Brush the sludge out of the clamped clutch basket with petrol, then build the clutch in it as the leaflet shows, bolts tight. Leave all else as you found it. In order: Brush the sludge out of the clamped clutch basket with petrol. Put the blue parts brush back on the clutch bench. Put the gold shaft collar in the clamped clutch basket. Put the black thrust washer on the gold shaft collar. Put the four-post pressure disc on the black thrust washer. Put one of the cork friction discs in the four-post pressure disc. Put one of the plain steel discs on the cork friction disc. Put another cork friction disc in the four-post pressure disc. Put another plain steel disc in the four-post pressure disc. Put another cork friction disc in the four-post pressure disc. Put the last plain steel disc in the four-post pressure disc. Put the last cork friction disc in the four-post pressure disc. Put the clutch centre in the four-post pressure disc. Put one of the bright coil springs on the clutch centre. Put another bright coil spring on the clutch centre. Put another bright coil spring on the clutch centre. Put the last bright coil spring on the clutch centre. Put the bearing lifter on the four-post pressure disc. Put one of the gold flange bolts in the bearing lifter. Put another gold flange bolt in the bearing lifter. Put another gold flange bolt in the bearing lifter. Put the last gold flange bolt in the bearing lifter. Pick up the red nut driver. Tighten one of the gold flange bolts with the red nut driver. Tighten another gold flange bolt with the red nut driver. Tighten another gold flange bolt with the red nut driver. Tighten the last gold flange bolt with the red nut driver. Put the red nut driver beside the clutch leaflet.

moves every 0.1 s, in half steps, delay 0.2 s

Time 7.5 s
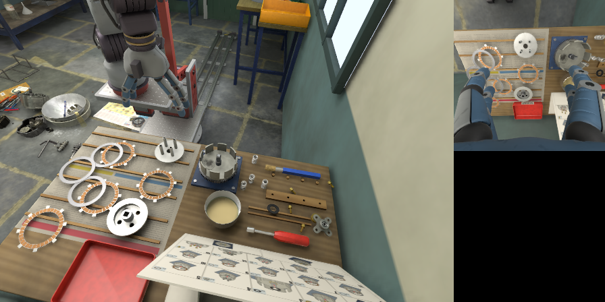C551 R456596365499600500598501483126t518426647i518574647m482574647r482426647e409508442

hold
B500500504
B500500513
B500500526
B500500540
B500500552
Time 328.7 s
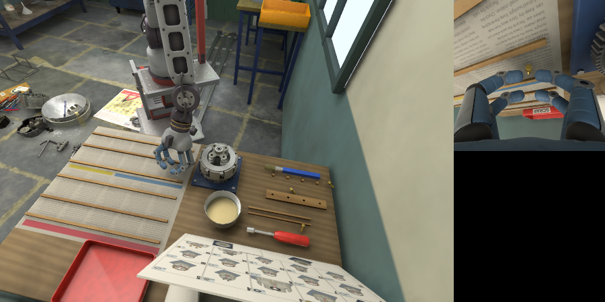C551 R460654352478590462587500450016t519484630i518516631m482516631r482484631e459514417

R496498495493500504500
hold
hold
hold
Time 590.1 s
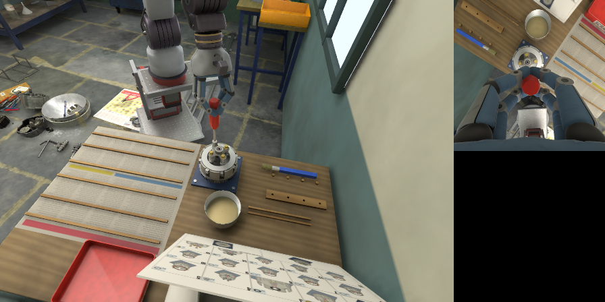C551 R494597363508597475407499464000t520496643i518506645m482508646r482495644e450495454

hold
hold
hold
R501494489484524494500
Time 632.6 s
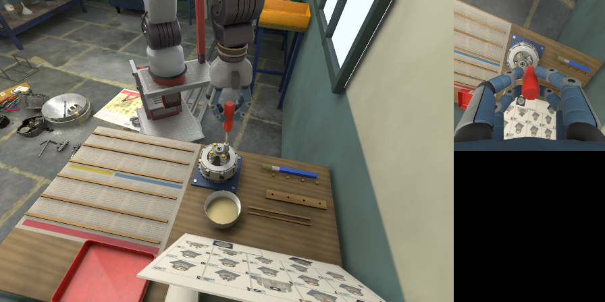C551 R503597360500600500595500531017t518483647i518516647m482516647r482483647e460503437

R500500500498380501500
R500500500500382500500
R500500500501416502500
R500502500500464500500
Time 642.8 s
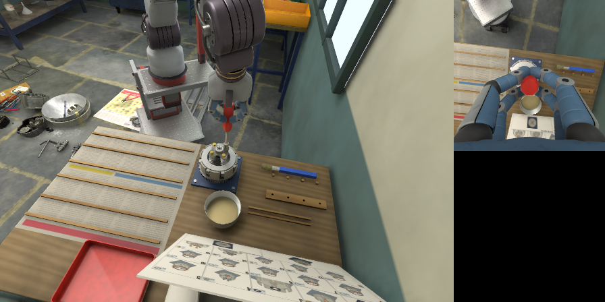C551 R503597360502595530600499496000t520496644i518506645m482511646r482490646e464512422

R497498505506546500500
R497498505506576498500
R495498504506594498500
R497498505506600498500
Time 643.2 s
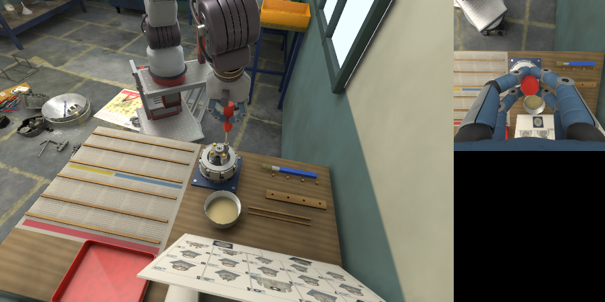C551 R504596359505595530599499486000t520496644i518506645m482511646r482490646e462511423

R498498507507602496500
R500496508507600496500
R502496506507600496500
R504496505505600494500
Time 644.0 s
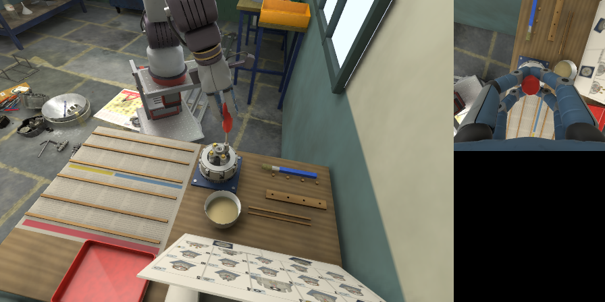C551 R503597360529596499502498400000t520496644i518506645m482511646r482492645e452500441

hold
R506496500502514491500
R506496500502528491500
R504496501501546489500
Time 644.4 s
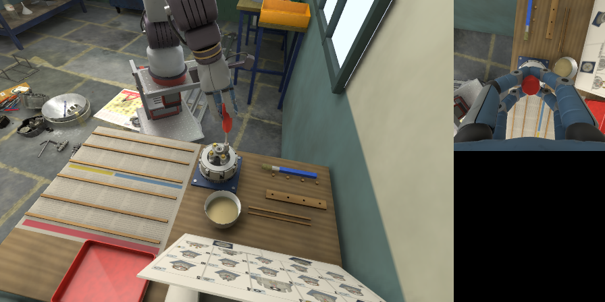C551 R502597360529596498498499400000t520496644i518506645m482511646r482492645e452500441

R505496503501564489500
R505496503499576490500
R506496500499578488500
R508496500497578488500i500461469
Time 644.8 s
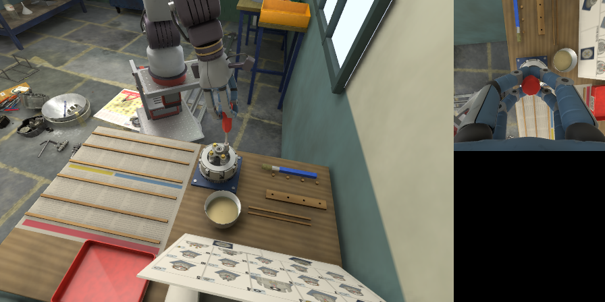C551 R503597360527596490471499404000t520496644i518506645m482511646r482492645e452498445

R508496498497578488500
R508496498494580487500
R507496496492580488500
R507494494490558488500
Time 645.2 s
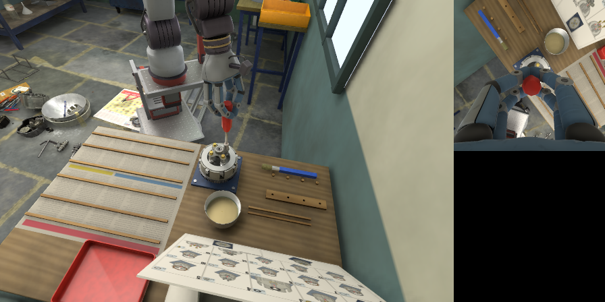C551 R503597361517596479427498432000t520496644i518505645m482511646r482494645e453497450

R504494493490530488500
Rr500538470
hold
R502494491487512491500
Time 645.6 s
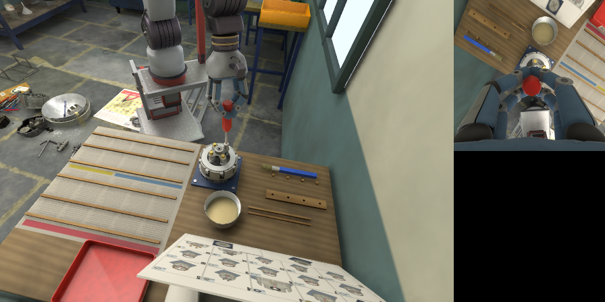C551 R503597361509596475408498461000t520496644i518505645m482511646r482495644e454497450

R502494491487520491500
R504494491485532492500
R504494493485540492500i500461468
R504494491486542494500
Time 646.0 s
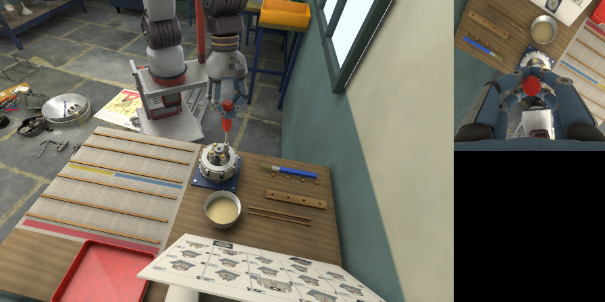C551 R503597361508597475406499465000t520496644i518506645m482510646r482495644e454497450

R501494489486532494500t499526482
R501494489483520492500
hold
hold
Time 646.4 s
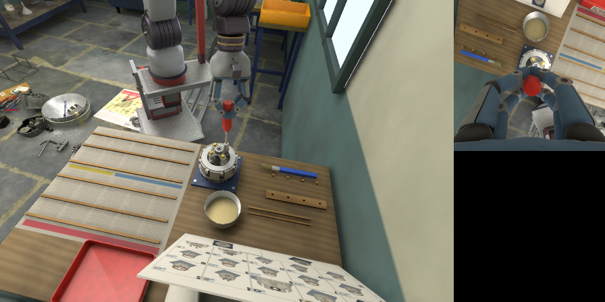C551 R503597362502597475401498484000t520496644i518505645m482509645r482497644e456498449

Rr500536471
Rt499521486i500467475m500463475r500530477
Rt499506496i500486490m500482490r500512492
Rt499491502i500507500m500502500r500491502
Rt499488503i500513501m500508501r500485503
Ri500515502m500510502r500483504
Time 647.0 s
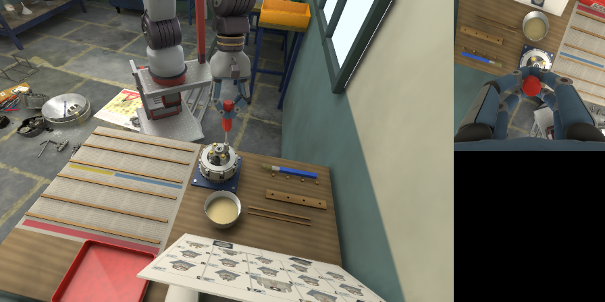C551 R504597362503597475401499486000t520495644i518505645m482509645r482497644e456498449

Ri500515501m500509502r500480505
Ri500508501m500503501r500490502
Ri500501500m500500501r500499500
Ri500497500m500498500r500503500
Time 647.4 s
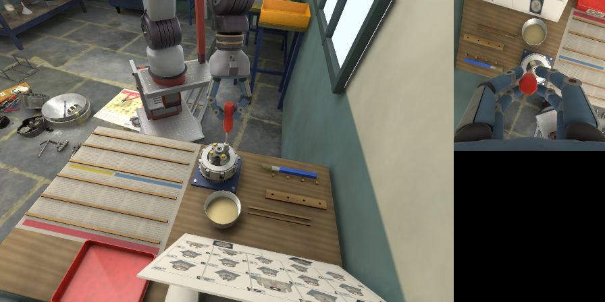C551 R503596360504595469401500489020t519483647i518519647m482519647r482480647e455497451

hold
R498498501500486500500
R498498499500468500500
R498500499500448500500
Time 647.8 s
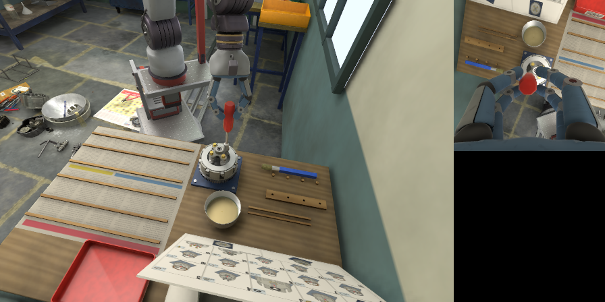C551 R503596360504594467401500488019t519483647i518518647m482518647r482482647e455497451

R498502499498432501500
R498500499498424501500
R497500497500422500500
R497500497500420500500
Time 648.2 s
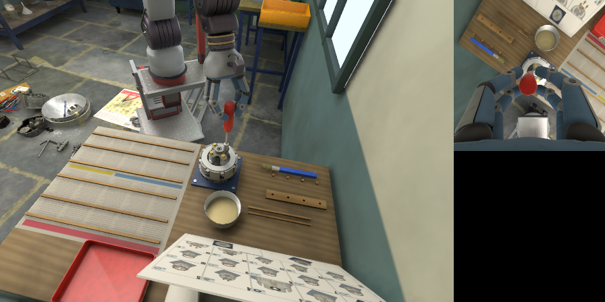C551 R503596360515594471411500455019t519483647i518518647m482518647r482482647e452496452

R497500497500418500500
R499500496498412501500
R499502496498406501500
R499500498498398501500
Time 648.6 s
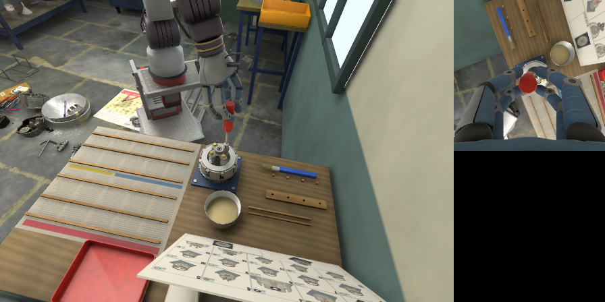C551 R503596360530594486458500409019t519483647i518517647m482518647r482482647e451497448

R501500496500392500500
R501502496501388502500
R501504498498390501500
R502502499500422500500
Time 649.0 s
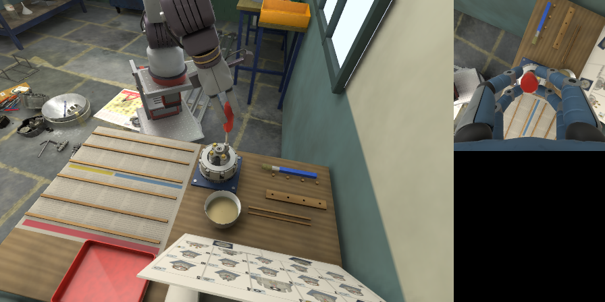C551 R503596360532594507523500403019t519483647i518517647m482518647r482482647e453502437

R502500499500466500500
R500500500
hold
Rt500501500m500499500r500502500
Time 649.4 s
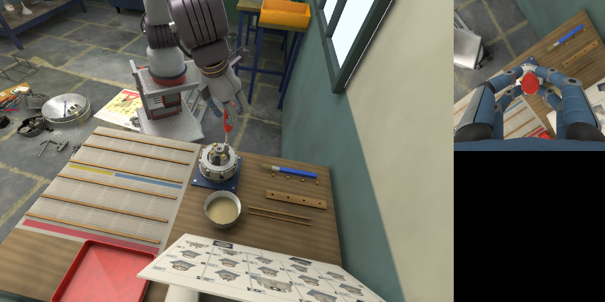C551 R503596360523595523572499431019t519483647i518517647m482518647r482482647e457507428

Rt500505500i500496500m500495500r500505500
Ri500495500m500494500r500506500
Rt500505500i500495500m500494500r500506500
Rt500505500i500495500m500494500r500506500
Rt500505500i500495500m500494500r500506500
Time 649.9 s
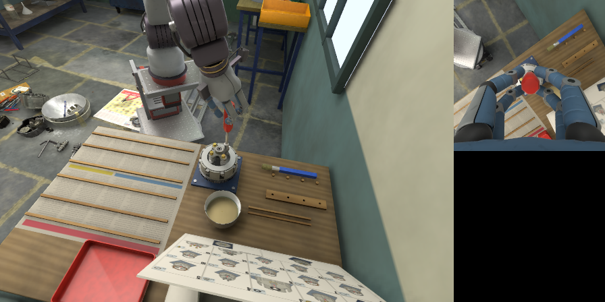C551 R503596360523595523572499430014t519486647i518516647m482515647r482485647e457507428

Rt500502499i500498499m500496499r500504499
Rt499514492i500479489m500478488r500521488
Rt499526484i500464476m500463474r500536475
Rt499532478i500457467m500456464r500543465
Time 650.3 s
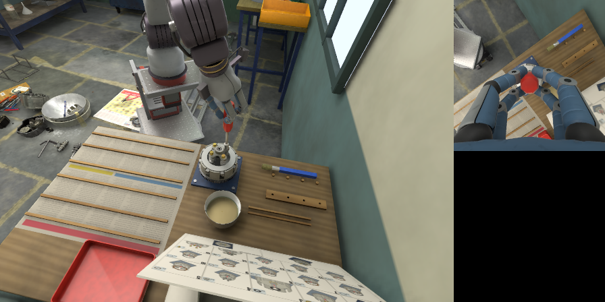C551 R503596360523595523572499430006t519490647i518512647m482511648r482490648e457506428

Rt499530480i500458468m500456465r500543466
Rm500458467r500541468
Rt498529480m500463472r500538471
hold
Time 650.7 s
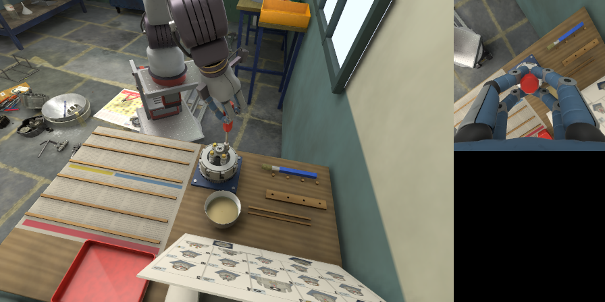C551 R503597360522595522572499430001t520493645i518510646m482505644r482494644e457506429

hold
hold
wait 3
R503498503505508496500
R503498503505520496500
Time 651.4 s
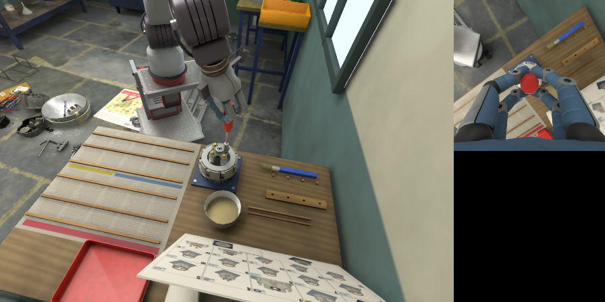C551 R503597360522595521572499430001t521493645i518510646m482505644r482494644e457506429

R501498504505530496500
R501498504505538496500
R501498504505542494500i500458467m501463473r501537472
R502496506505544494500i500459469m500462471r500538471
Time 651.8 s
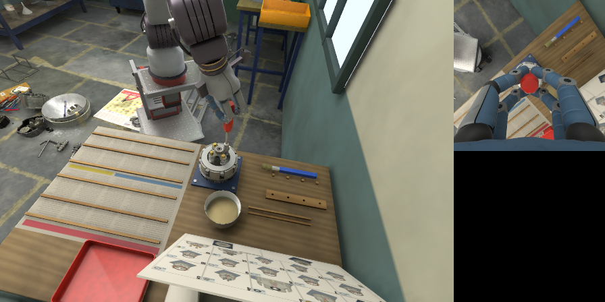C551 R503597360523595519565499424001t521493645i518510646m482505644r482495644e456505430

R504496505507546494500
R504496505506546492500
R504496505505548490500m500460470
R506494505505548490500
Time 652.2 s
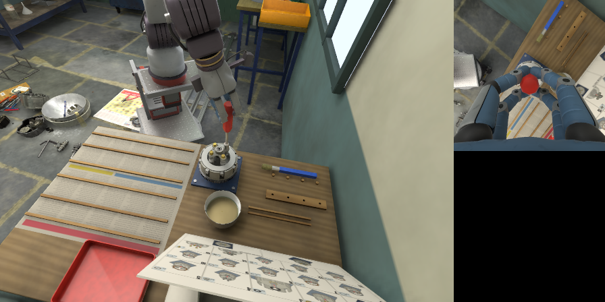C551 R503597359527596510537499407000t521495644i518507645m482506644r482498643e454503435

R505494503505534490500
Rm500457467r500532474
R504492501503510489500r500531475
hold
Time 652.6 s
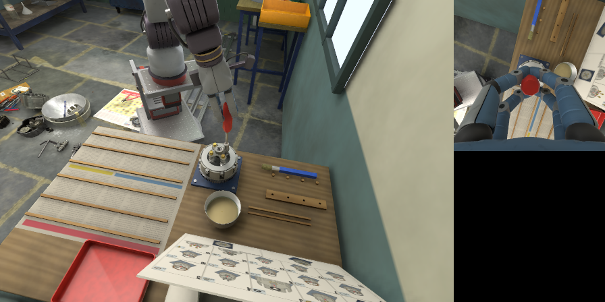C551 R503597360528596502511499401000t521496644i518505645m482509646r482502641e453501439

hold
Rt498524484i500465473m500459470r500528478
Rt499512494i500483490m500479490r500514492
Rt500499500i500500501m500499500r500500501
Ri500501500m500499500r500499500
Rm500499499r500498500
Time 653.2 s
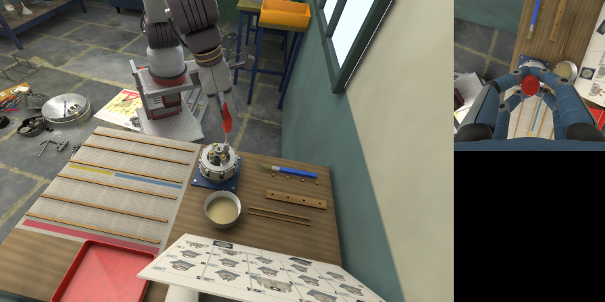C551 R503597360528596502510499400000t521495644i518505645m482510646r482502641e453501439

Rt499500499i500499498m500498499
Rt499499499i500500498m500499499r500496501
Rt499494500i500504498m500502499r500488504
Rt498492501i500506498m500503499r500481506
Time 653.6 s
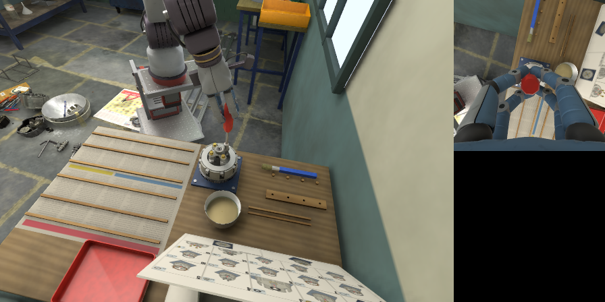C551 R503597360531595502508500400001t521493644i518509647m482514648r482503640e453500439

Rt498491501i500508499r500477507
Rt498494501i500506501r500476507
Rt498498500i500502501r500478505
Rt499503499i500498500m500496499r500495502
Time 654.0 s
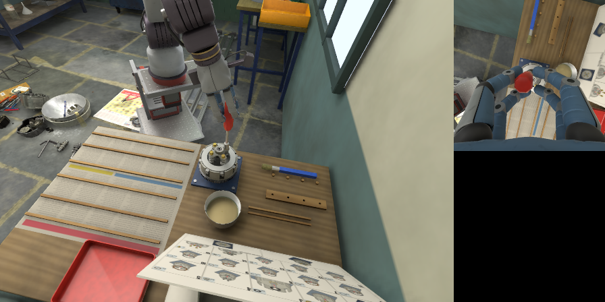C551 R503596360532595502507499400015t520482646i518514645m482516647r482495642e452500440

R500502500500486500500t500512496i500486495m500485494r500520494
R500502500500466500500t500521492i500474488m500473487r500536485
R501500498500438500500t500524489i500469482m500469481r500539479
R501500498501408502500t500515493i500479489m500479489r500526487
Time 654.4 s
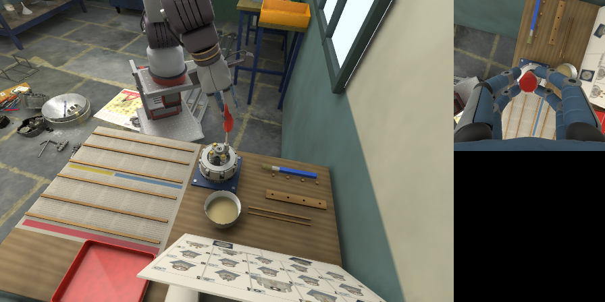C551 R503596360533594503511499401017t518482646i518514645m482513645r482480647e452501439

R503500497500392500500t499508497i500487494m500488495r500516493
R506500498499388498500t499503499i500492497m500500501r500509497
R506500498501386498500t498500501i500494499m500502503r500509498
R506502500502386499500t498497502i500498500m500510505r500502499
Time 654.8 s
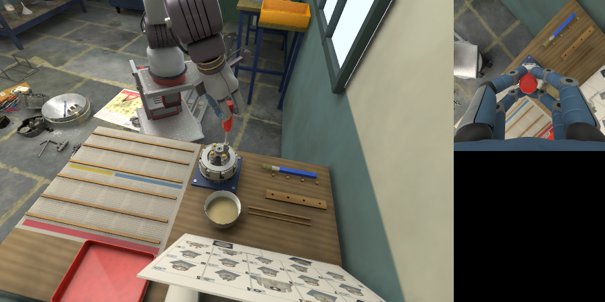C551 R503596360524595521566500425003t520491643i518510644m482500640r482490644e456506430

R504502501500386500500m500507505r500505499
R505502503500386500500t499498501i500498500m500508505r500504500
R505502503500388500500t500498500i500498500m500507504r500503500
R505502503501390502500i500498500m500507504r500502500
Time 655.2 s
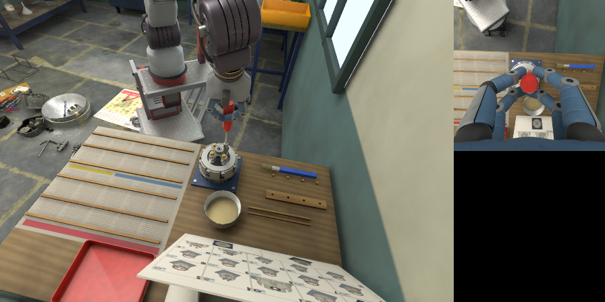C551 R503596360501595532600500499009t519488646i518513646m482501641r482489645e464512422

R502500501501420502500t500499500i500499500r500501500
R500500500500466500500i499500500m500504502r500499500
R498500501t500499500
R501500502500500500500m500502500
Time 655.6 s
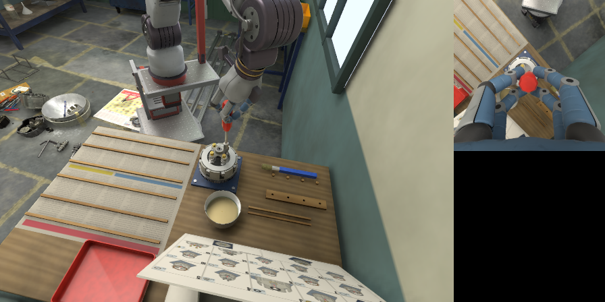C551 R504596360478595524574500567013t519485646i518514647m482508645r482491646e471514423

Rt500501500i500498499m500501500r500501500
Rt500508497i500488495m500491496r500511495
Rt500517493i500476488m500478489r500523488
Rt500524488i500466480m500468480r500533479
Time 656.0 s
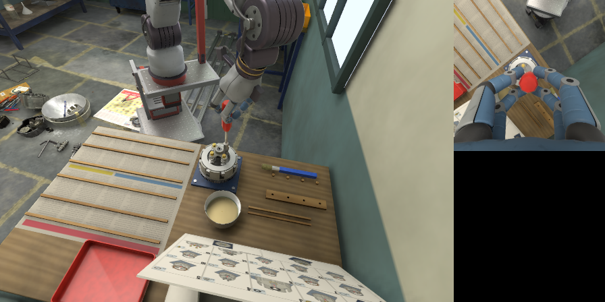C551 R503596360478595523572500569014t519484646i518514647m482510646r482490646e471514423

Rt499525487i500464478m500468479r500533478
Rt499526485i500462474m500468478r500535475
Rt498527483i500459470m500465474r500539471
Rt498527482i500458469m500465473r500539470
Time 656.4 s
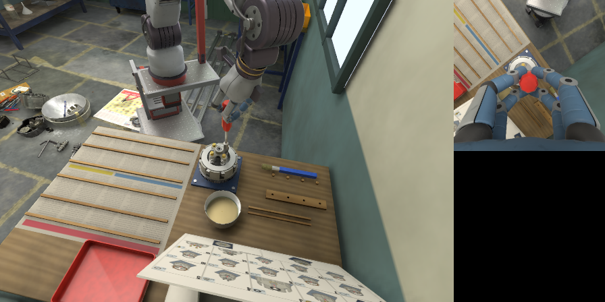C551 R504596360478595523572500569005t520490645i518511645m482504643r482493644e470514423

hold
hold
Rt498526483
hold
hold
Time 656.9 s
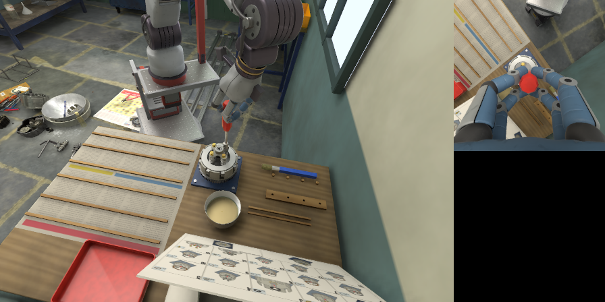C551 R504596360479595522572500569004t520491644i518510645m482504643r482494644e470513424

R498500501503508503500
R498500501503520503500
R496500501503534503500
R496500499502548501500
R496500499504556501500
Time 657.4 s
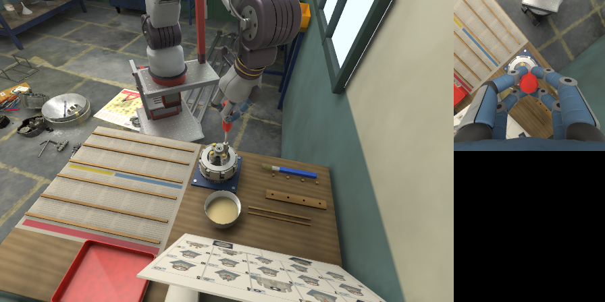C551 R504596360481595524579500562004t520491644i518510645m482504643r482494644e470513423

R496498501505558503500
R496498501505558503500
R494498502504556501500
R495498504507542502500t498527483m500463472r500538471
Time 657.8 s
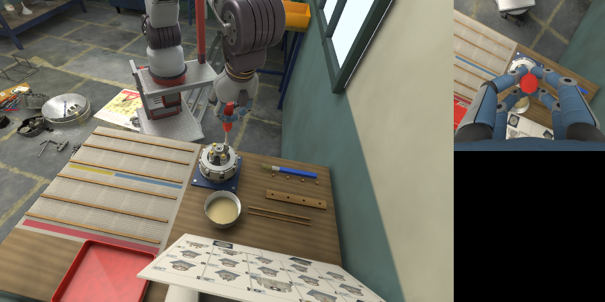C551 R504597359492595529596499527002t520491644i518509645m482504643r482495644e467513422

hold
hold
R498496507509520502500
R497496505509534502500
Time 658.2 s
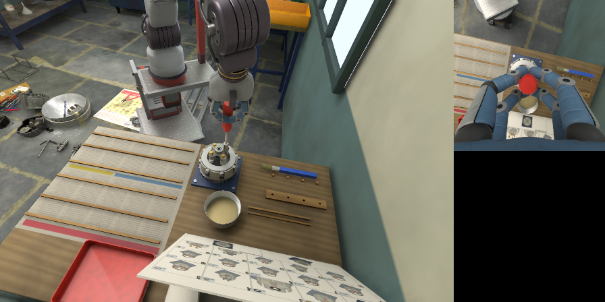C551 R503597359499596529600499506000t520491644i518507645m482505644r482497643e464512422

R497496505509548502500
R497496505508560500500
R495494506508566500500m500458467r500533475
R497494505508566500500
